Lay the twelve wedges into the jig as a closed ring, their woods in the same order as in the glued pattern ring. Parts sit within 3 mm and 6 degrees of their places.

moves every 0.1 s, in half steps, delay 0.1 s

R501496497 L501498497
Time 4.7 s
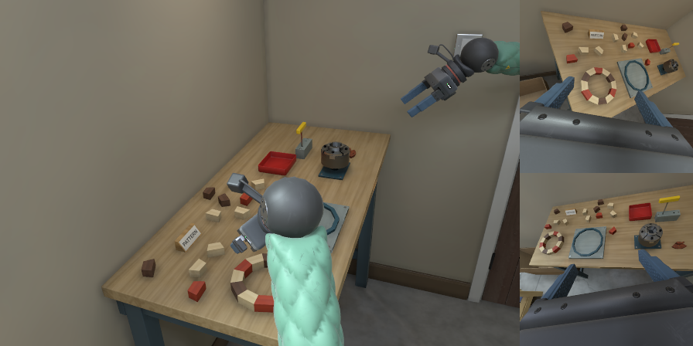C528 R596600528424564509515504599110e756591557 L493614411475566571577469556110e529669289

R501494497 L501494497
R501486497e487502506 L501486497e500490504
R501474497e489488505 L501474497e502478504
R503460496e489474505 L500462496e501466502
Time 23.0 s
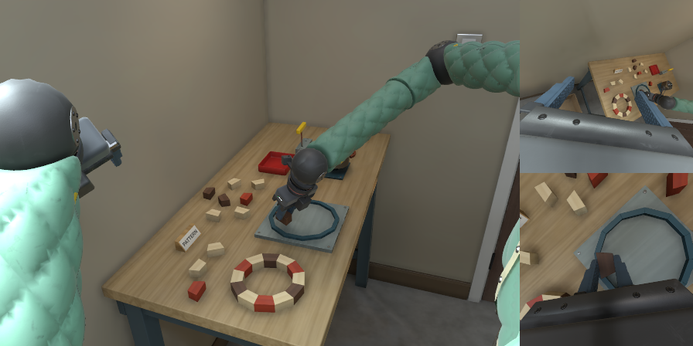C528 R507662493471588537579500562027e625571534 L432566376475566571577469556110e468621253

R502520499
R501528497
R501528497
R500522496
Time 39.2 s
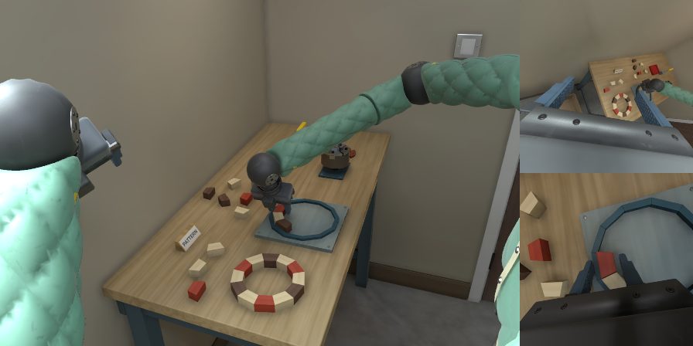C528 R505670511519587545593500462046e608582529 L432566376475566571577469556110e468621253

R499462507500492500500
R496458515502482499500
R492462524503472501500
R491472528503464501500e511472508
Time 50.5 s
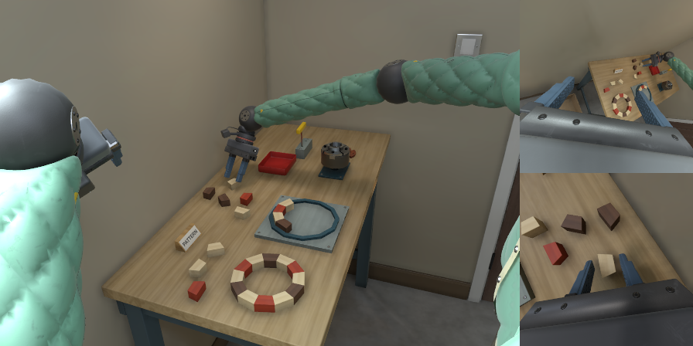C528 R466671560465585460425500566046e591581525 L432566376475566571577469556110e468621253

R502504495501500502460
R501498497501500502473
hold
hold
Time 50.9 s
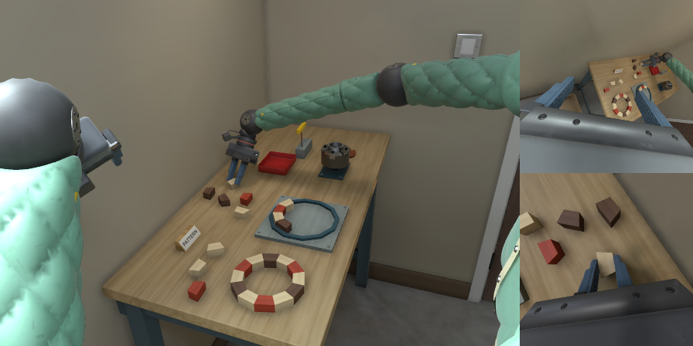C528 R466673560465584460425500566027e591581525 L432566376475566571577469556110e468621253

hold
hold
hold
R501486497
R504474494502502499500
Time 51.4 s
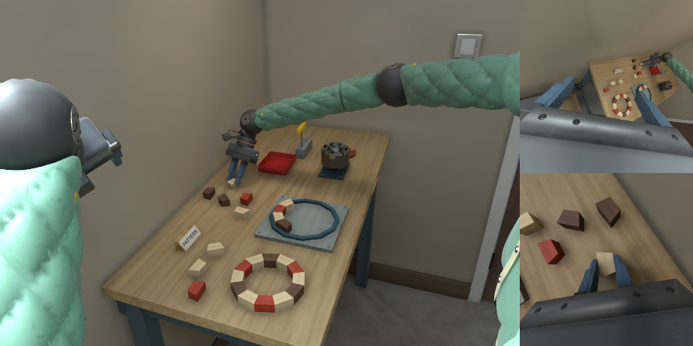C528 R466672560465585460425500566027e591581525 L432567376475566571577469556110e468621253

R512460479502510499500
R527454458500520500500
R545454436500530500500
R553458421500536500500
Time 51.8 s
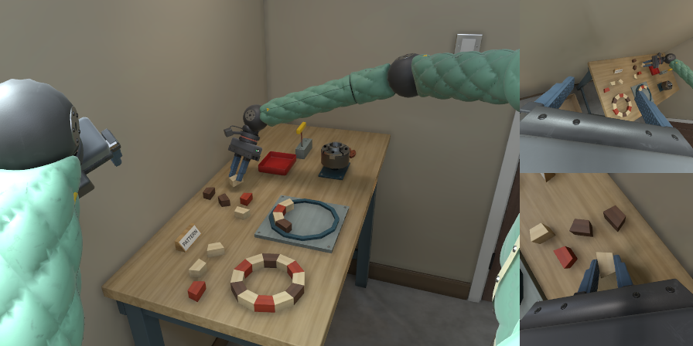C528 R470665553461585465434500575027e606574531 L432566376475566571577469556110e468621253

R557466411498540501500e591454523
R556474409498540501500
R555480412498540501500
R554484410500542500500
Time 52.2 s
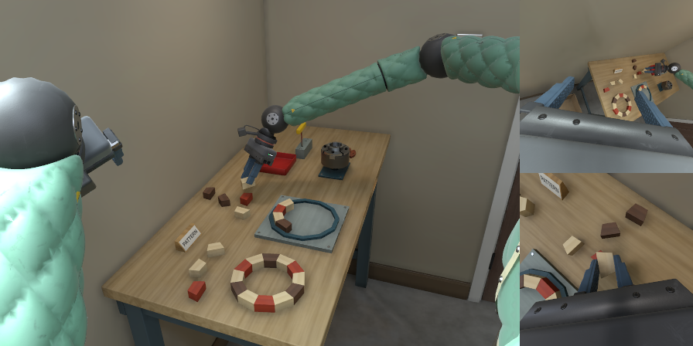C528 R483659533451585480461499592027e626563535 L432566376475566571577469556110e468621253

R556484413500540500500
R554486414499538498500e538490502
R557490415497540499500e544510499
R558492412498542501500e539520497
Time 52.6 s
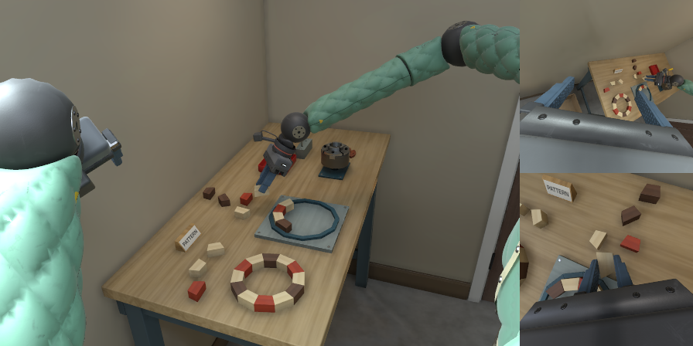C528 R495657516447585494489500599027e638560536 L432566376475566571577469556110e468621253

R557492415500542500500
R558496412500542500500
R558502412500542500500
R559506414500542500500
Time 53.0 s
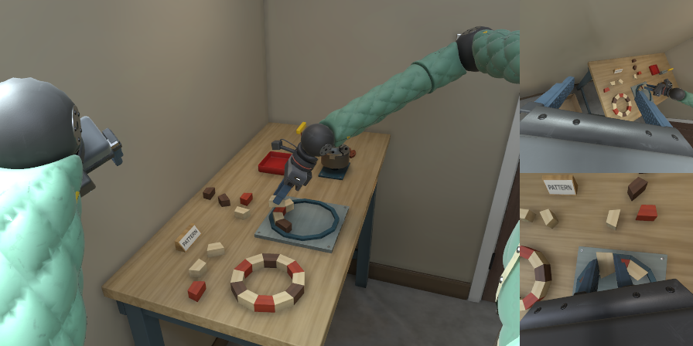C528 R506657500447585508515500599027e646565535 L432566376475566571577469556110e468621253

R551510425500536500500e489530496
R542516435500530500500e481526498
R530520457500520500500
R519520475500512500500
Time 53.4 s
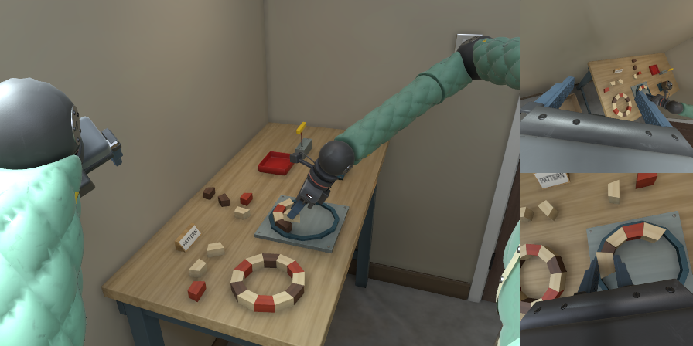C528 R514661487450585519536500593027e645570534 L432566376475566571577469556110e468621253

R508510489
R502502495
hold
hold
R504498498
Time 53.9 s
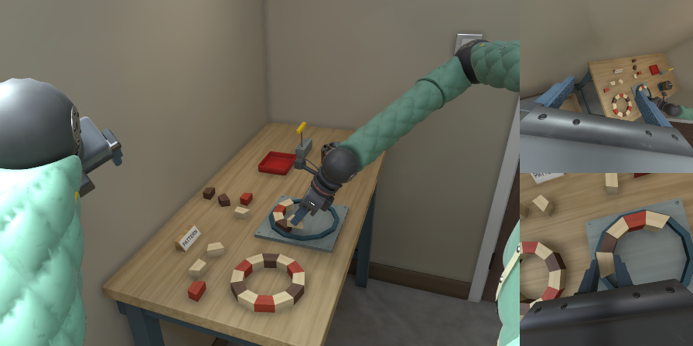C528 R515662486451585520537500593027e645571534 L432566376475566571577469556110e468621253

R504502498
R504508498
R502514499
R499522498
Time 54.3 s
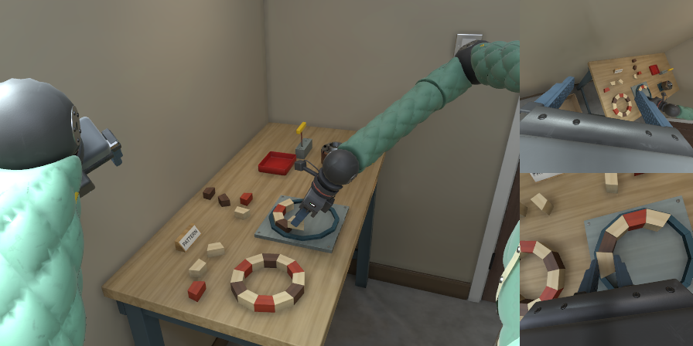C528 R516664486451585520537500593027e645572534 L432566376475566571577469556110e468621253

R496528497
R496522497
R499512498500500500519
R501506497
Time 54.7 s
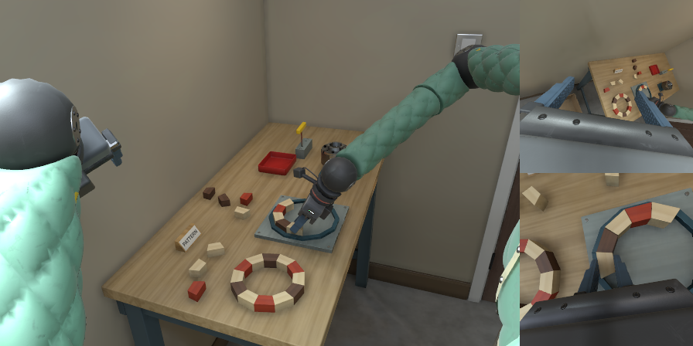C528 R515670486451585520537500593027e643574533 L432566376475566571577469556110e468621253

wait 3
L501498497
hold
hold
R501486497
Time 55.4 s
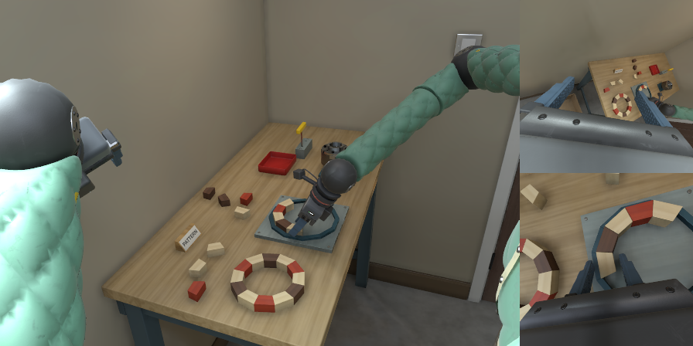C528 R515670486451585520537500593046e643575533 L432566376475566571577469556110e468621253

R500474500e490488503
R487458511500504500500e485480505
R470450525501512502500
R445452546501522502500
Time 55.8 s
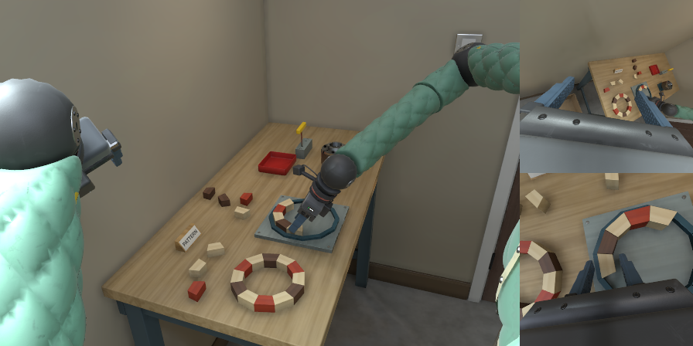C528 R513664488451585521539500592046e642571534 L432566376475566571577469556110e468621253

R426464564502530504500
R412474575504534503500e418506499
R413484577504534503500e412510496
R409486579504536503500e408514493
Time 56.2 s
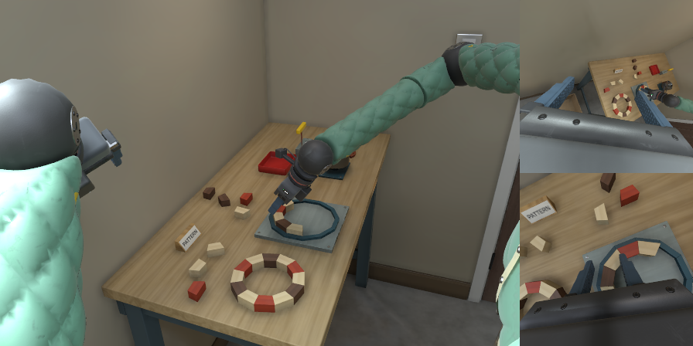C528 R497658501455584532557500582046e629572534 L432566376475566571577469556110e468621253

R415492576504536503500e409516490
R415494576504536505500e405516486
R415500576504536505500e403518482
R415506576504536503500
